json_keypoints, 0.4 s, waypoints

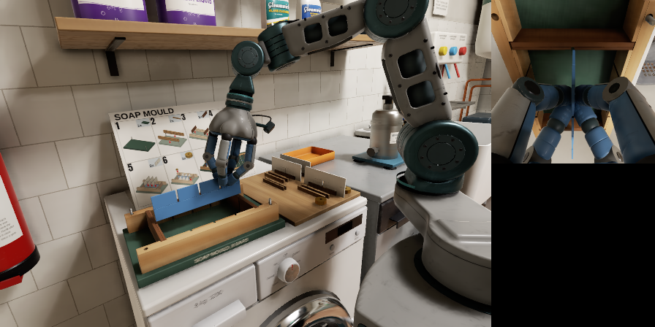R 481 175 119, 3 31 -95, -63 75 22, 2, tips 0 -11 156, 11 0 156, 0 11 157, -11 0 157. Base. Camera 7 466 327, 76 -57 -30, -61 -79 -7
{"arm": {"points": [477.9, 138.4, 233.3, 488.2, 166.9, 116.6, 474.2, 183.5, 121.6], "thumb": [0.0, -10.7, 155.8], "index": [10.9, 0.0, 155.9], "middle": [0.0, 10.6, 156.9], "ring": [-11.0, 0.0, 156.6]}, "base": [0.0, 0.0, 0.000]}

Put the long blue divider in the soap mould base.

{"arm": {"points": [477.3, 137.6, 230.9, 487.2, 167.2, 114.6, 474.7, 182.2, 119.1], "thumb": [0.0, 13.0, 140.1], "index": [-24.1, 0.0, 128.1], "middle": [0.0, -26.6, 126.6], "ring": [25.2, 0.0, 127.9]}, "base": [0.2, 0.0, 0.000]}
